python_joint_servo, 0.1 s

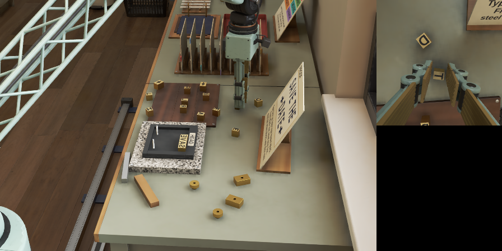R joints 34 54 70 0 55 64, 830 -541 30, 0 0 -100, -99 15 0, 29. Torso joints 54. Base. Camera -830 -664 923, 84 15 -51, 17 -99 -2
arm.servo_j([0.595, 0.944, 1.230, -0.001, 0.966, 1.125])
arm.gripper.move(0.029)
torso.move(0.054)
base.move(0.000, 0.000, 0.000)

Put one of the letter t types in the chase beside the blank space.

arm.gripper.move(0.012)
